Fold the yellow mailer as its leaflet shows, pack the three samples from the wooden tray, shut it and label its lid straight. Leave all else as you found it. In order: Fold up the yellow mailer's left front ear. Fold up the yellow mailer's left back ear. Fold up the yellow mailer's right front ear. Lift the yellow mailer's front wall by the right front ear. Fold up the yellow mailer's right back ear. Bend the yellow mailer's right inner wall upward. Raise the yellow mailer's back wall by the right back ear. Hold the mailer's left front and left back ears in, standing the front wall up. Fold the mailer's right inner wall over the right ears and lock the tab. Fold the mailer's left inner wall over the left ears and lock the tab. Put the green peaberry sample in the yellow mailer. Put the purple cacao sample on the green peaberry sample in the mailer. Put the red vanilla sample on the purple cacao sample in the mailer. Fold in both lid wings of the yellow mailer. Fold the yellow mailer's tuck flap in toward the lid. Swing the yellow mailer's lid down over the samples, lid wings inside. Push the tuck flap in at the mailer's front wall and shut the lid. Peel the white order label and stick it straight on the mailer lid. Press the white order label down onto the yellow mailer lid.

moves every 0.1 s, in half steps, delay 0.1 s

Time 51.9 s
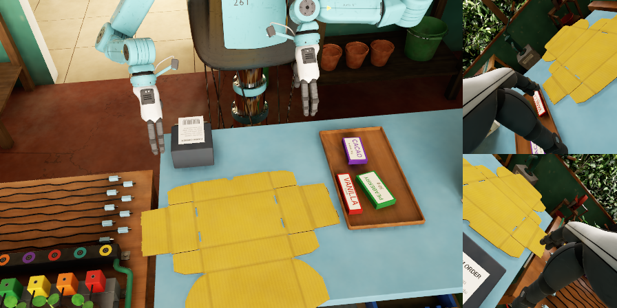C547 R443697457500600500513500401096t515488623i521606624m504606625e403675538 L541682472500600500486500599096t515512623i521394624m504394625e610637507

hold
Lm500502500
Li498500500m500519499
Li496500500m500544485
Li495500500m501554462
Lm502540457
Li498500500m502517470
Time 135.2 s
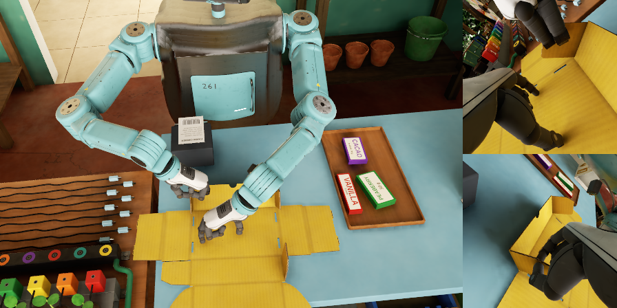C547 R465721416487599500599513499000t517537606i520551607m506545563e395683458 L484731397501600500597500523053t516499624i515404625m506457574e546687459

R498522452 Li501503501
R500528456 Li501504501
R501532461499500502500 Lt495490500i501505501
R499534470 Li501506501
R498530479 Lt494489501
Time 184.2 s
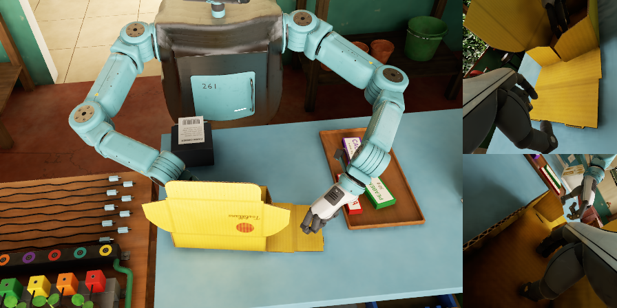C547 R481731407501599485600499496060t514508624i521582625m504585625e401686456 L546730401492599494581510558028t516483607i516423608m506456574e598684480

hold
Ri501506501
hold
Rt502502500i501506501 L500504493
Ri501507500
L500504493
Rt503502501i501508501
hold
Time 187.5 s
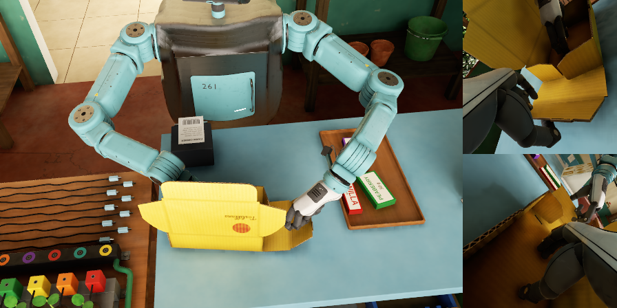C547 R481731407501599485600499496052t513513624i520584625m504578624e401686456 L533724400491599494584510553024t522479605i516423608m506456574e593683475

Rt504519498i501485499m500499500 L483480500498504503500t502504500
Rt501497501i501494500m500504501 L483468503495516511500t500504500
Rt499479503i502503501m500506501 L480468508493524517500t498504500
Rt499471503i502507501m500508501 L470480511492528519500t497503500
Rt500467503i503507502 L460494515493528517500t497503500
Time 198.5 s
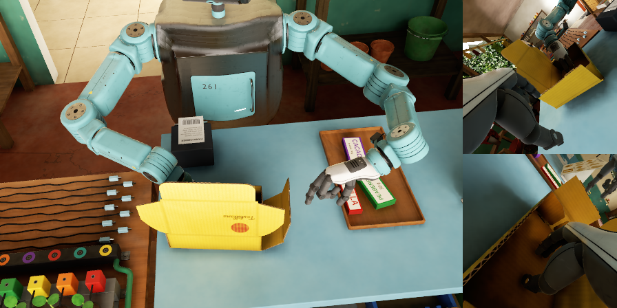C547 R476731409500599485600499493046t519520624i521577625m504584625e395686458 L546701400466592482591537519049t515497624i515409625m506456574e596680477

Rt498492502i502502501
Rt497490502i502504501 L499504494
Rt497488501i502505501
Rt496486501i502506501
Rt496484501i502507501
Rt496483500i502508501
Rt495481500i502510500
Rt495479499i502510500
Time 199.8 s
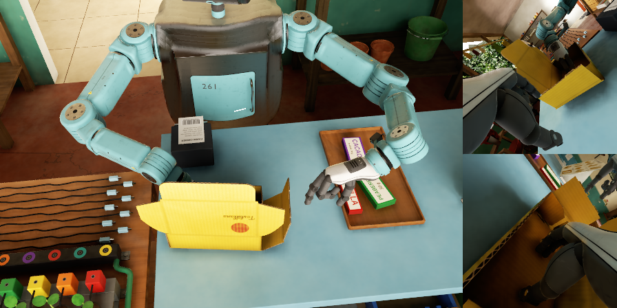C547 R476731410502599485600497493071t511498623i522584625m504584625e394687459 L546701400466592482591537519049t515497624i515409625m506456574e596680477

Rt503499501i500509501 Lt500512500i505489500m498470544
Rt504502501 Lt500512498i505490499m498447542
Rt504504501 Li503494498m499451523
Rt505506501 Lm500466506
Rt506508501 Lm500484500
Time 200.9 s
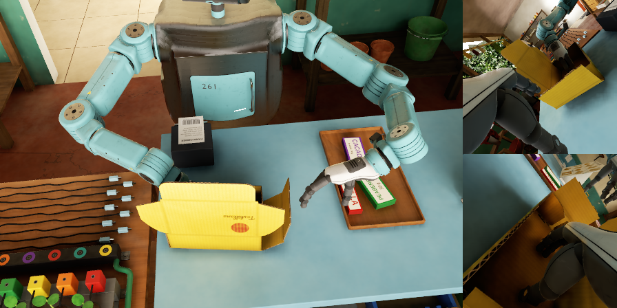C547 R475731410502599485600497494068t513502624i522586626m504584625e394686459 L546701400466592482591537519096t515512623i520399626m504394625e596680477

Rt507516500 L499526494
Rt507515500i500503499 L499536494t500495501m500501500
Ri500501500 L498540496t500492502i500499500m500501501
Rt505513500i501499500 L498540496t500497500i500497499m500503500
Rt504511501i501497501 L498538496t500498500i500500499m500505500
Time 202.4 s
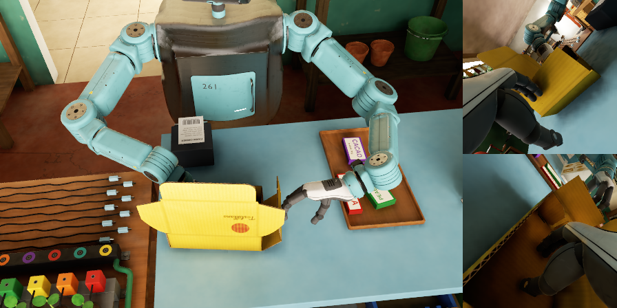C547 R477731409499599485600500493057t517513625i520586626m504584625e396686458 L531715399453586479587549502069t515496625i521411626m504411625e588691473

Rt498496500i502492500 L450502491495516514500t500496500i500504500m500505500
Rt498496500 L447508492497518515500t500496500i500504500
Rt498495500 L446508493496518512500t500496500i500504500m500505500
Rt497495500i502492499 L446510493497516505500t500496500i500504500
Rt497494500 L450506494496512495500t500496500i500505500m500505500
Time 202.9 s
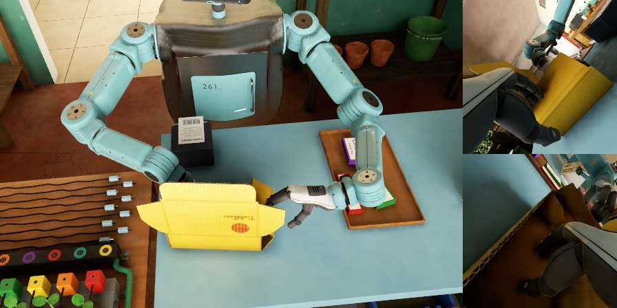C547 R477731409500599485600499493058t517512624i521585626m504584625e396686458 L517715398440578484580558487056t515490625i521418626m504418625e576693467

Rt497494500 L456506496496506485500t500496500
Rt497494500 L460506498495500479500t500496500i500504500m500505500
Rt497493500 L461506499496496475500t500496500e507482497
L466510500496494470500t500496500i500504500m500502500e508476499
Rt496493501i501495501 L476520500496492465500t500499500i501499500m500499500e507474497
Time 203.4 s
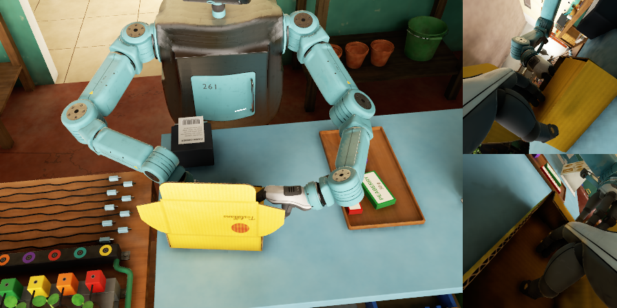C547 R477731410500599485600499493057t516511624i521583625m504584625e396686458 L507716399453586482588544483044t515484625i521424625m504425625e574689465

Ri501496501 L483530500500490463500
Rt496492500 L488540499501490464500
Rt496491500 L490546497503492468500t500495500i500503500m500502500
Rt496491500 L496536495503496475500t501492499i500506499m500503499
Rt496491500i501497501 L501532496504498483500
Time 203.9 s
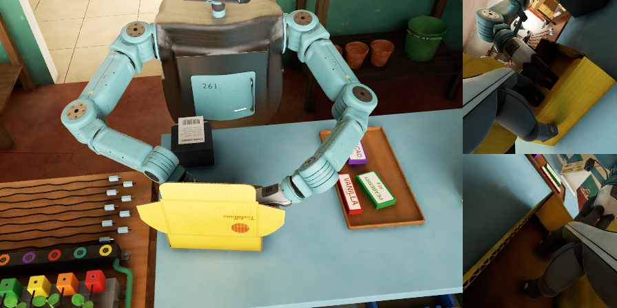C547 R477731410500599485600499493057t516512624i521582625m504584625e396686458 L505724399483596479598515490043t515483625i521424625m504425625e572684463

Rt496490500i501498501 L503530495504498488500t501493499i500504500m500502500
L503528495504498491500t500494499i500504500m500502500
Rt495490499i501499500 L503524495504498491500t500494499i500505500m500502500
Rt495489499 L503520495504498491500t500493499i500506499m500503500
Ri501500500 L503514495504498491500t501493499i500506499m500503500
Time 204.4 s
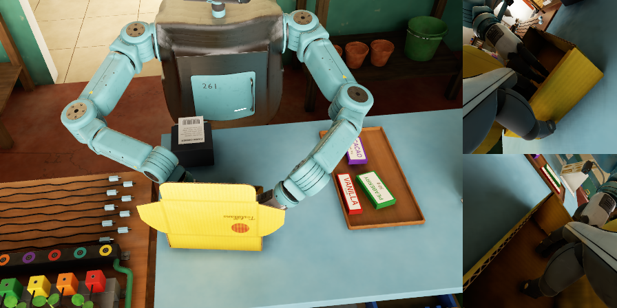C547 R477731410500599485600498493057t516511624i521582626m504584625e396686458 L506730399493598481600505492032t515476623i521430625m504428625e570684462

L506510495503498492500t501492499i500506499m500504500
Rt495489499 L508506496t501492499i500506499m500504499
Ri502501500 L511506495500500500500t501491498i500508498m500504499
Rt496488500 L512506494t501491498i500510498m500505499
Rt498491500 L511504495500502503500t501491498i499512498
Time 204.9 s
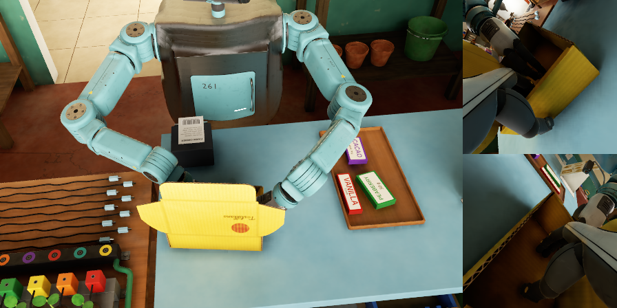C547 R477731410501599485600498493061t513509623i521584625m504584625e395686458 L507730399497598482600502493024t515471623i521432625m504432625e570684462

Rt498492500 L509502494502502504500t501491498m500506499
Rt499492500 L509502494502500504500t501490498i499514497m500506498
Rt499493500i501500501 L506502495501500506500t501490497i500515495m500507497
L506500495t501489496i500515495
Rt500493500 Lt501488496i500516495m501507497
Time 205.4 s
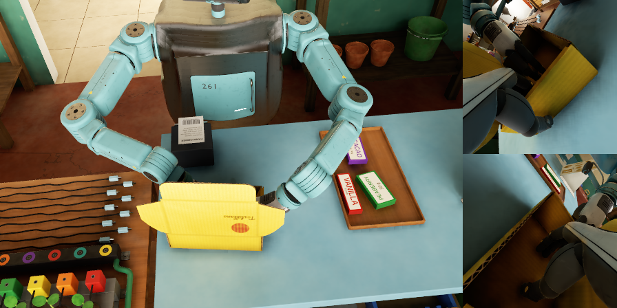C547 R477731410501599485600498493060t514509624i521584625m504584625e395686458 L508730399492598483599506492021t515469623i521432625m504432625e571685463

L506500495t501487496
Rt500494500i501501501 Lt501486496i499516495
Li499517495m500507498
Lt501483494i499519494m500509497
Rt501494500i501501500 Lt502483494m500509498
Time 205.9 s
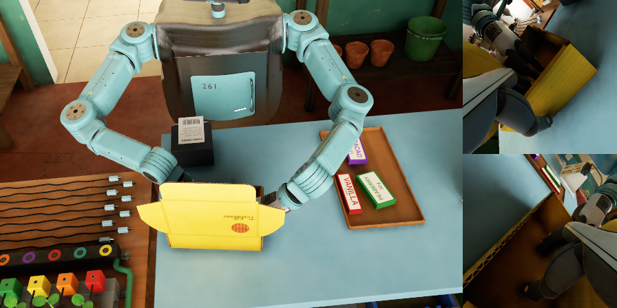C547 R477731410501599485600498493060t514509624i521584626m504584625e395686458 L508730399492598483599506492017t515467623i521435625m504435624e571685463

Lt502481494i499517494m500508498
Lt502481493i499516494m500507498
Rt501495501 L501498496500500503500t502483494i500514495
Rt502495501 L498496496501502508500t502487496i500510497m500503499
L498494496501502508500t501489496i500507498m500501500
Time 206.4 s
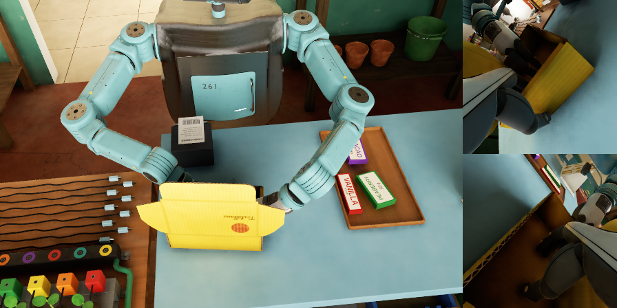C547 R477731410501599485600498493060t514509624i521584625m504584625e395686458 L509730399491598483599507492005t515463622i521443623m504442622e571685463

Lt501487495i500508497m500502500
Rt502495500 L498494496t501484494i500510496m500503499
Lt502481492i499512495m500504498
Ri500502500 Lt502480492
Rt502496501i500502501 Lt502477491i499515494m501507498
hold
Rt503496501 Lm500508497
Lt502476489i500516493
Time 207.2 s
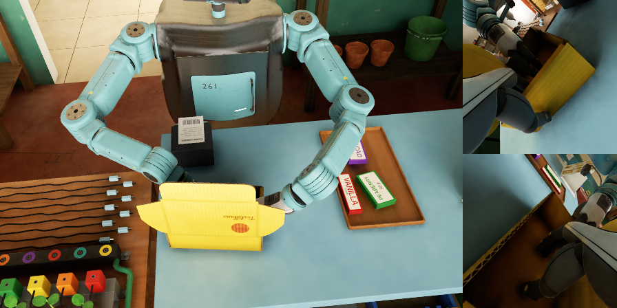C547 R477731410501599485600498494060t514510625i521584626m504584625e395686458 L509730399489598484599510491004t515463623i520444624m504444624e571686463

Rt503495500 L498496496497500500500t502478491i500515494
Ri500502500 L497498498486498500500t501481493i500512496m501506498e527496510
L497500500472498497500t500484494i499510496m501505498
L499504504466498496500t500485495i499508497
Rt504495500 L499506504463496496500t499492498i499504499m500502499
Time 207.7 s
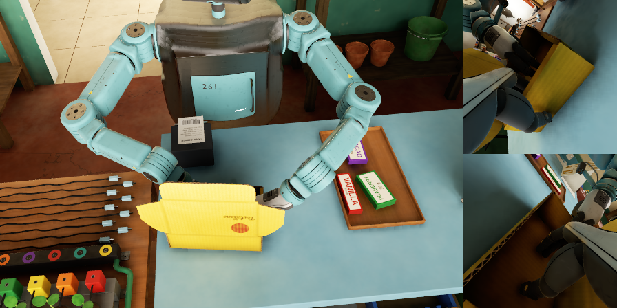C547 R477731410501599485600499494060t514509624i521584626m504584625e395686458 L509729399490594467599507491004t516464624i522445624m504444624e579686466

L499508504463496496500i499503499
L499510504466498496500
L499512502466498496500t499492497
L499512502466498496500i500503499
L499516502472498497500
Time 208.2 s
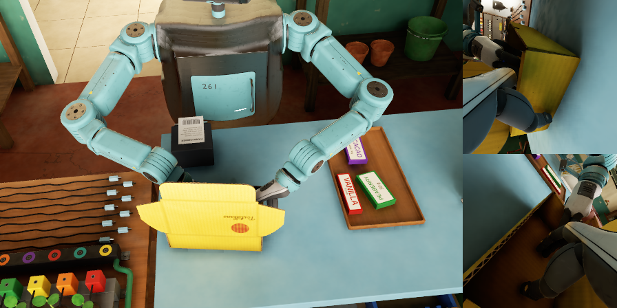C547 R477731410501599485600498494060t514509624i521584625m504584625e395686458 L509730400495578438600501493005t514464624i521444625m504444624e588688472

L498518499480500500500e513510512
Rt505495500 L500522497487500501500
L500526497490500500500t502490497i500504498m500503498
Ri501502500 Lt502488497m500504498
Rt505495501 L501526498t502487496i499505498m500501500
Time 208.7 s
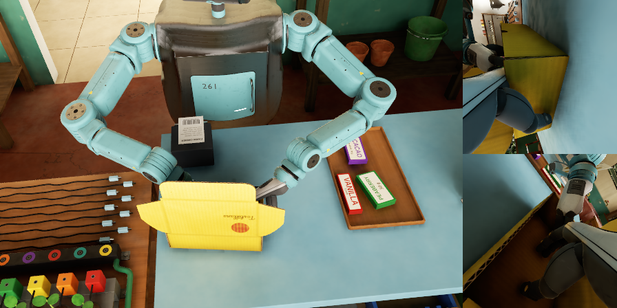C547 R476731410501599485600498494060t514509624i521585625m504584625e395686458 L508730400495571429600501493005t514465624i521445624m504445623e590689474

Lm500501500
hold
Rt505495501
Lt503489496
Rt506494500 L500520497t503489497
L500518497t501494499i500502500m500501500
L500514497t500500501i501500500m500501500
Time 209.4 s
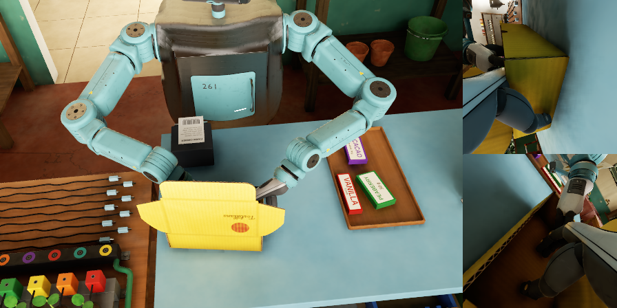C547 R476731410500599485600499494060t515510624i521585625m504584625e395686458 L508730400495571430600501493006t513466624i521445625m504444624e590689474

L502512497t500501500i500499500m500499500
Ri500501501 L502508497t500501500i500498500m500497500
L502486497t500498499i499500500m500500499
L501450496t500499499m500499500
R490540500 L502414494t500503499i500496500m500496500
R490526500t506495501 L501398496t501509500i500489500m500490501
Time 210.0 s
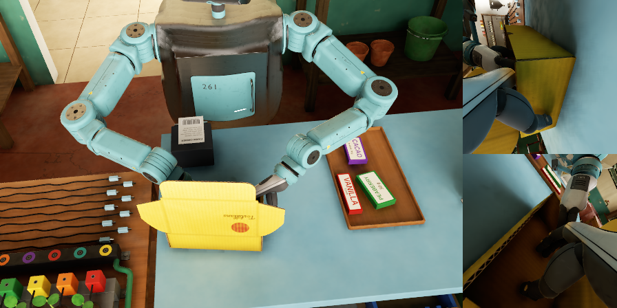C547 R476731410501599485600498494060t515509624i521584625m504584625e395686458 L508723400495570429600500493009t513467624i520443625m504443624e591685474

R490498500 L506400509511498498500t501505500i500493500m500494501
R493456500 L516410533528494495500t501507500i500491500m500492501
R498414499t500499500i500498500 L537424551539492493500t501503500e515434506
R502396501t496503499 L561442556541492495500t501506500i501492500m500492500
R489408502502506501500t495503499i500498499 L584460548538492495500t501504500i501496500m500496500
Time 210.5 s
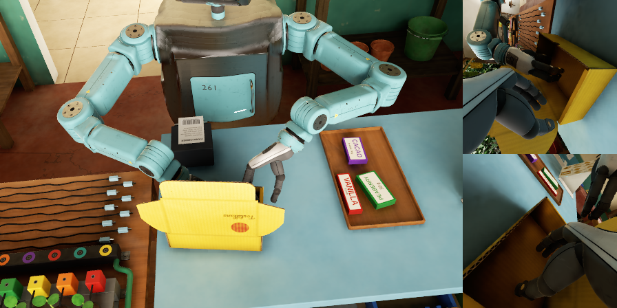C547 R475719410499599486600500493065t520505625i521585626m504585625e395679457 L514699408500582443600498497030t515476624i521431625m504431625e595670475

R466426503504516498500t497500500i500501500e473458510 L605474536532494496500t500506500i500494500m500494500
R442446505507526497500t499504500i500498500m500498500 L617478529527496497500
R428466508507532497500t499502500i500499500m500499500 L621482527524496497500t500506500i500494500m500494500
R421482507507534497500i500499500 L622484526524496497500
R419486506507534497500t499501500 L623484524524494497500t500506500i500495500m500494500
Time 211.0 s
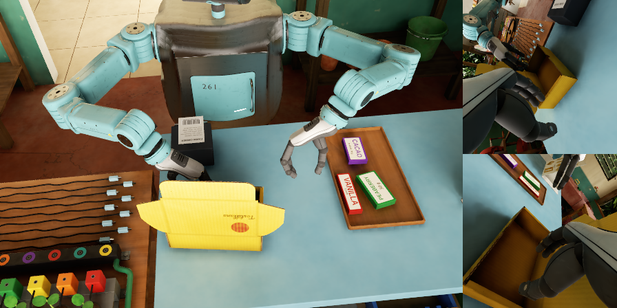C547 R463703411498599490597499474059t515509624i521584626m504583625e383672463 L543692418504594466600495501046t515484624i521422625m504422625e606667486

R421484507510536497500t500501500i500499500 L623482527523494495500e524486535
R421484507510536497500i500499500 L623482527523496495500t500506500i500495500m500495500e517486527
R420484509508534499500t500503500m500499500 L623484527522496496500e514486522
R420484509508534499500t500501500 L623484524522494496500t500505500i500494500m500495500e508484516
R438488507507528497500 L625484525523494495500
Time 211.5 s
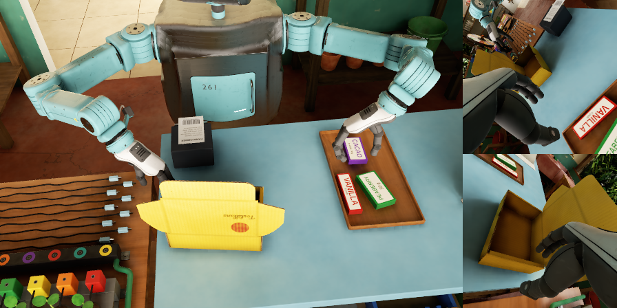C547 R441699414499600498583499444057t515511624i521583626m504583625e369670475 L575687426508599486600492503060t515491624i521416625m504415625e610663494

R469494502 L623484527525496496500t500505500i500495500m500495500
L596490520520496497500m500496500
L549496510
L513502502
hold
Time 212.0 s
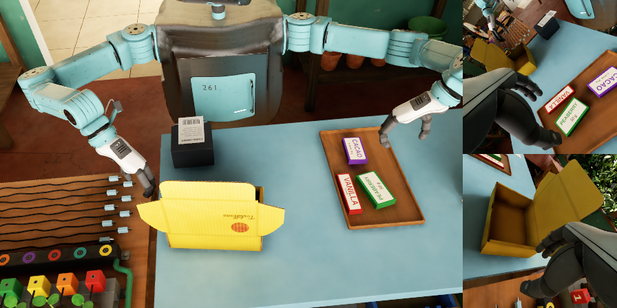C547 R435698415500600500578500437057t515511624i521583626m504583625e367670477 L597683432510600500599490505071t515496624i521410625m504409625e609661492

hold
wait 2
L502500501
R498500499
L502500501
hold
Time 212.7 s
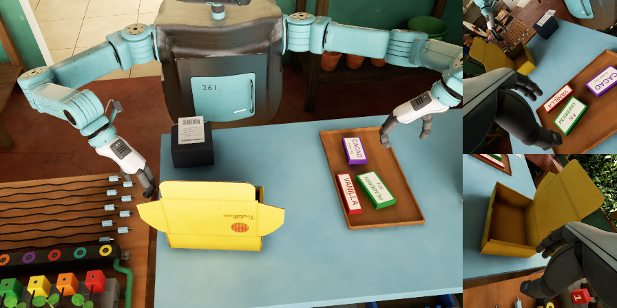C547 R435698414500600500578500437057t515511624i521583626m504583625e367670477 L597684432511599500599489505072t515497624i521410625m504409625e609661493

R500500500
hold
L499504502t500501500i500499500
L490534500499492504500t500502500m500499500
L479568495500482507500t501501500
L475586494499478509500t501502500i500498500m500498500
L472588495497478510500t500501500m500499500e521532540
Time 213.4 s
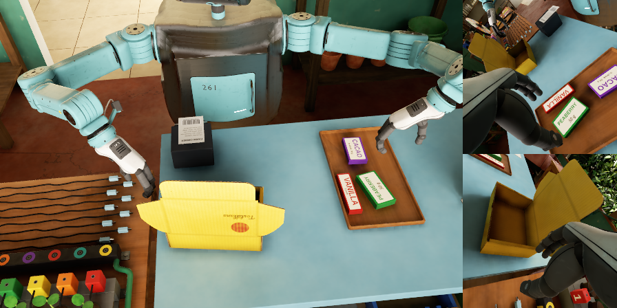C547 R435697414500600500578500437057t515511624i521583626m504583625e367670477 L594693431508600501599492513074t515498624i521409625m504408625e613667497

L472588495497478510500t500502500i500497500m500498500
L473586496497478510500
L482558497498484506500
hold
L500502500
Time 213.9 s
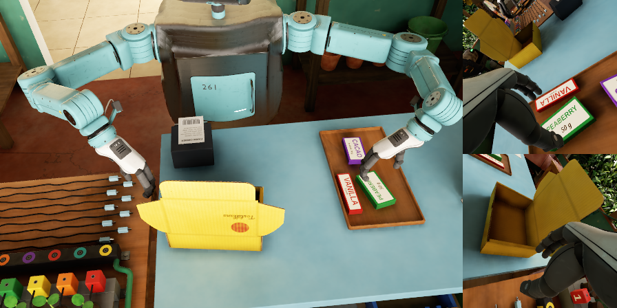C547 R435698414500600500578500437057t515511624i521583626m504583625e367670477 L588712430500600500595500530078t515500624i521406625m504406625e616672504

hold
hold
L500534500t500499500i500502500m500502500
L500566500t500496500i500504500m500503500
L500576500t500495501i500504501m500501500
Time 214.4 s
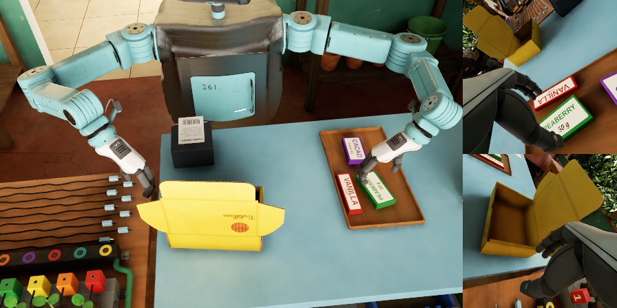C547 R435698414500600500578500437057t515511624i521583626m504583625e367670477 L588719430500600500595500530075t515499624i521408625m504408625e616674504

L501564498t500491501i500507501m500503500
L500548500t500497500i500503500m500504500
L500536500t500498500i500502500m500501500
L500520500t500494500i500504500m500503500
Lt500501500i500499500m500501500
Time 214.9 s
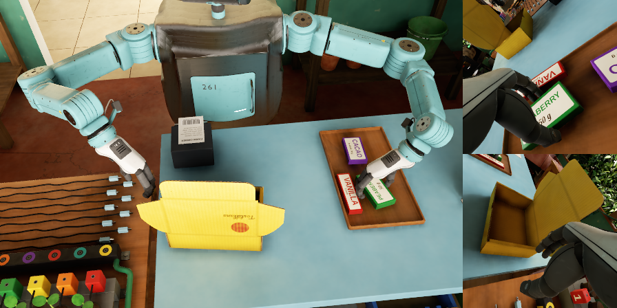C547 R435697414500600500578500437057t515511624i521583626m504583625e367670477 L588730430500600500595500530064t515492625i521414626m504411625e615678504

Li500499500m500502501
Lt500500499i500502500m500503501
Lt500497500i500504500m500505500
R500500500 Lt500496500i500504500m500505500
L500500500t500495500i500505500m500505500
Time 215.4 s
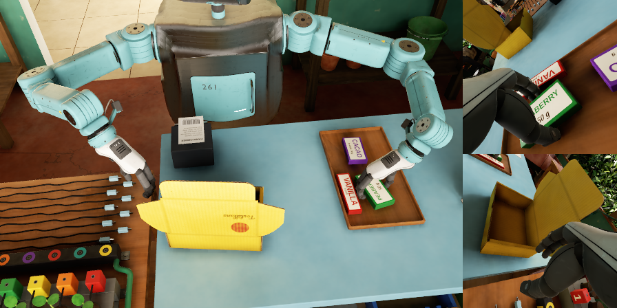C547 R435698414500600500578500437057t515511624i521583626m504583625e367670477 L588730430500600500595500530058t515490625i521417626m504416625e616678504

Lm500505500
Lt500499500i500501500m500500499
Lt500495500i500503500m500500499
Lt500491499i500505499m500501499
Lt500490499i500506499m500503500
Lt501489499i500508499m500505500
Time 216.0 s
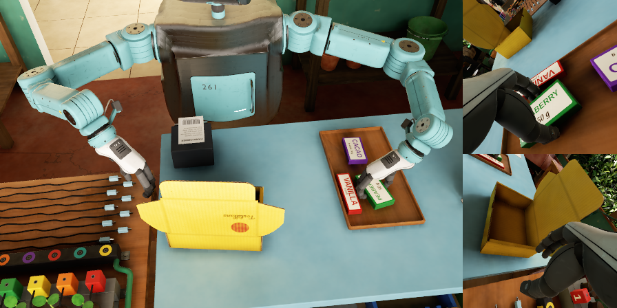C547 R435698414500600500578500437057t515511624i521583626m504583625e367670477 L588730430500600500595500530054t515487624i521419625m504418625e615678504

hold
hold
hold
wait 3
L500498500
hold
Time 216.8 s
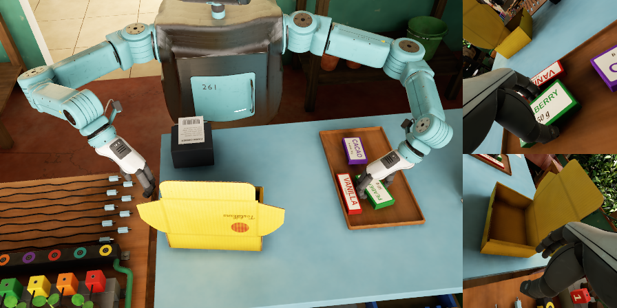C547 R435698414500600500578500437057t515511624i521583626m504583625e367670477 L588730430500600500595500530053t515487624i521419625m504419625e615678504

hold
hold
L499454502
L496408499e503466500
L478388497500492500500
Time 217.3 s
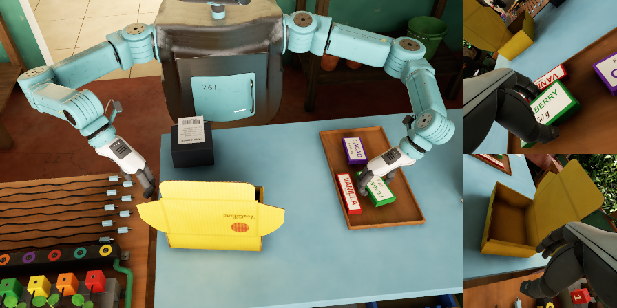C547 R435698414500600500578500437057t515511624i521583626m504583625e367670477 L588721430500600500595500530053t515487624i521419625m504419625e616675504

L453400491502480501500
L414430483502464501500
L383460475500452500500
L365480472500446500500
L362486473499442502500
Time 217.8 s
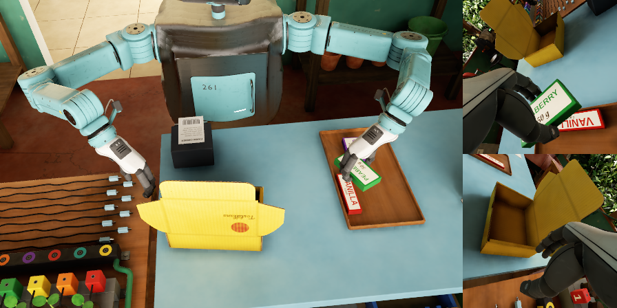C547 R435698414500600500578500437057t515511624i521583626m504583625e367670477 L564705425501600501580499560053t515487624i521419625m504419625e614670500

L360490472499442502500e465482436
L360490472499442502500e451476421
L360490472499442502500
L360494472499444502500
L362500473499452502500
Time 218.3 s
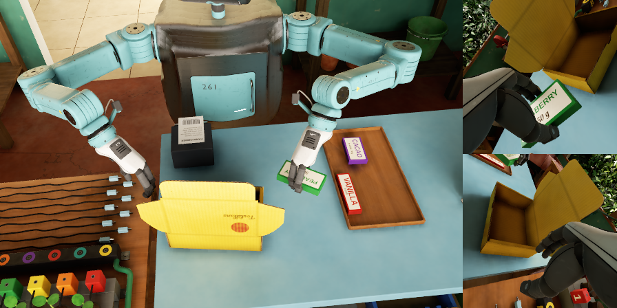C547 R435698414500600500578500437057t515511624i521583626m504583625e367670477 L527702418501600501540499592053t515487624i521419625m504419625e599665478

L362508473499458502500e380484410
L363518476499468502500e369486421
L363526478499474502500
L365532480500478500500
L374532481500482500500
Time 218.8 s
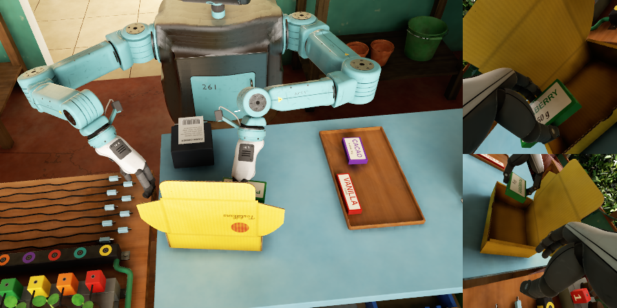C547 R435698414500600500578500437057t515511624i521583626m504583625e367670477 L491707412500600500512499599053t515487624i521419625m504419625e564663459

L419520489499490502500
L471508496499496502500
hold
hold
hold
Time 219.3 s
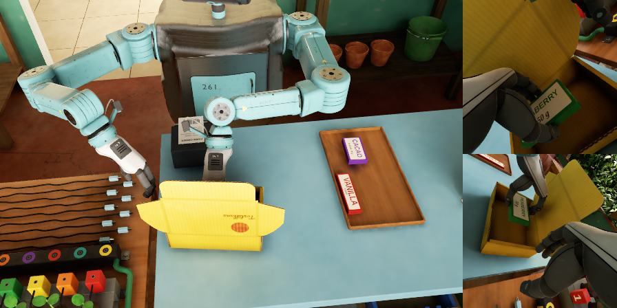C547 R435697414500600500578500437057t515511624i521583626m504583625e367670477 L481710411500600500507500600053t515487624i522419625m504419625e553665457

hold
L504538498e503514500
L502574497500502500500e503534500
L502586497e501544498
L502576497e500540500
